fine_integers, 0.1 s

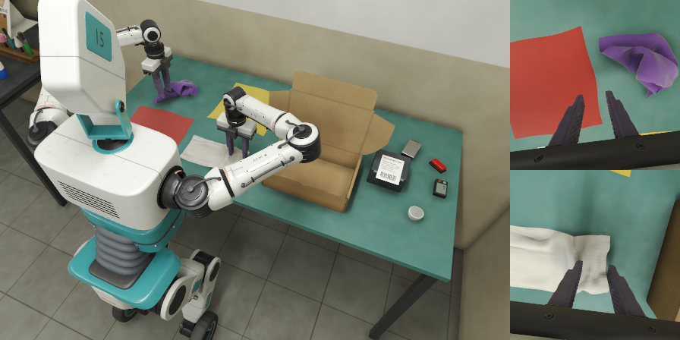R 415 -174 43, 0 0 -100, 1 -100 0, 44. L 541 209 113, 0 0 -100, 100 1 0, 39. Base. Camera -360 -579 1018, 58 25 -77, 40 -91 1
41491,-17441,4317,31399,79,55,4434,54079,20944,11292,22059,22351,-9,3863,0,0,0

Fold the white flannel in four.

41504,-16797,4391,31413,87,26,4434,54074,20943,11284,22060,22349,-8,3863,-6,-1,1
